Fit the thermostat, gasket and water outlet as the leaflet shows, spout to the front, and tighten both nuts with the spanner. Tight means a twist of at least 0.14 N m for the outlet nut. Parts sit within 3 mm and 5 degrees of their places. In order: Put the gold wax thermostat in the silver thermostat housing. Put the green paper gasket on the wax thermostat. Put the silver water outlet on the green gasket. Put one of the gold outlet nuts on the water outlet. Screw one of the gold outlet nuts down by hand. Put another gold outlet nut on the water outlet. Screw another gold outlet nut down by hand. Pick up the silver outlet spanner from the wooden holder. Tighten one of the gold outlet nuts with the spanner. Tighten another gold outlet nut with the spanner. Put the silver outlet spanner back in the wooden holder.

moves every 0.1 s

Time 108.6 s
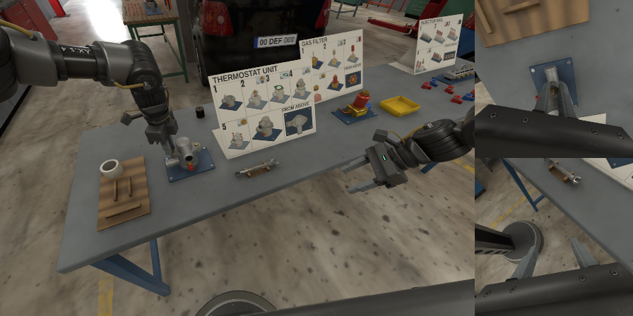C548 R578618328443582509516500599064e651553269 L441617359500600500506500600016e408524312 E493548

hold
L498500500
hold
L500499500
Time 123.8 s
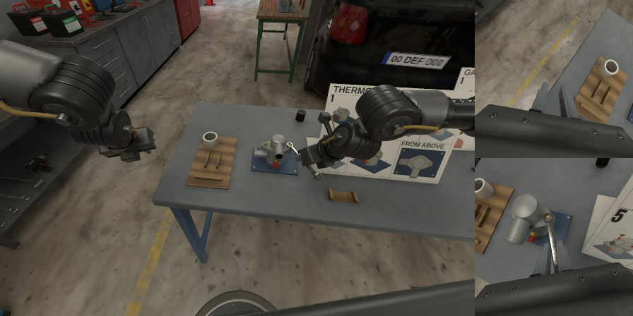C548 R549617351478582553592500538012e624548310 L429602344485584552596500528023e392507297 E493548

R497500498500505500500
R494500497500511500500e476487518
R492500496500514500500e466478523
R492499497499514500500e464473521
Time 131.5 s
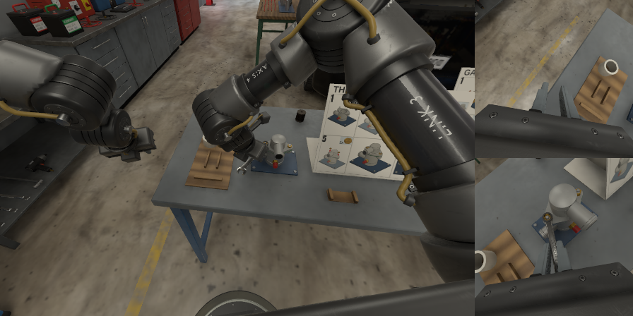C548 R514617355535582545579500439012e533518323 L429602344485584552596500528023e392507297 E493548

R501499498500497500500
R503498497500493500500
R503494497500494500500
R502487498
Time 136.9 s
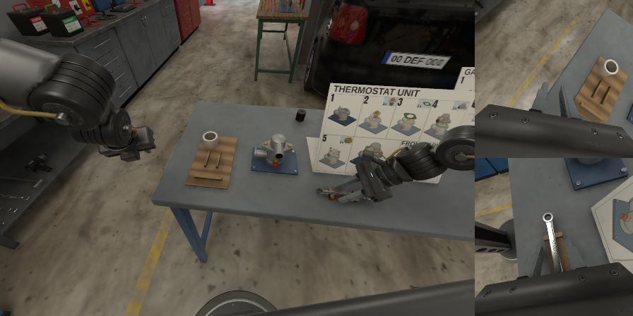C548 R579635327443582508514500599040e650552273 L429601344485584552596500528023e392507297 E493548

R500498500
R500489500
R501477500
R502467499
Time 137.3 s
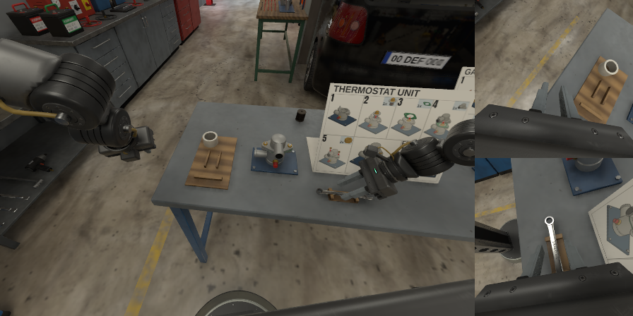C548 R579628327443582508514500599040e650551271 L429601344485584552596500528023e392507297 E493548

R504460499
R506458499
R509459499
R508466499
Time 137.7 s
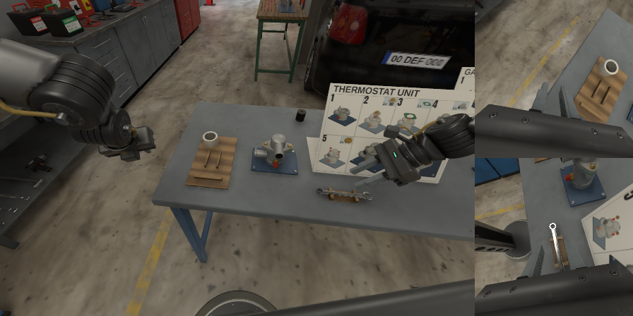C548 R582612326443582509515500599040e652550266 L429601344485584552596500528023e392507297 E493548

R506476499
R503487500
hold
hold
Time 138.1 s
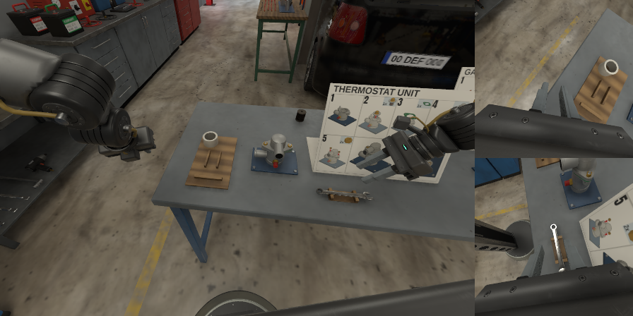C548 R584607326443582508515500599040e652549265 L429601344485584552596500528023e392507297 E493548

hold
hold
hold
hold
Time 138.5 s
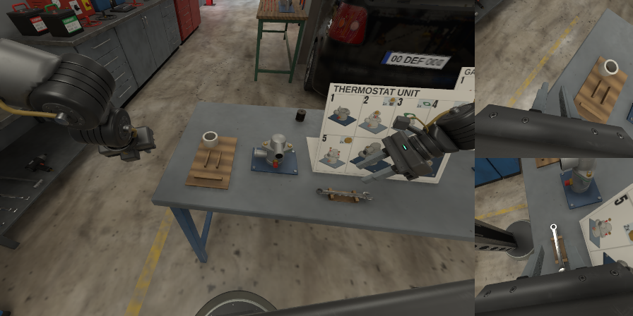C548 R584607326443582508514500599040e652549265 L429601344485584552596500528023e392507297 E493548

hold
hold
hold
hold
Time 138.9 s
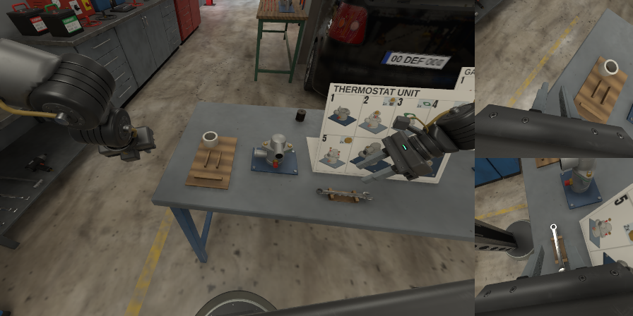C548 R584607326443582508514500599040e652549265 L429601344485584552596500528023e392507297 E493548

done
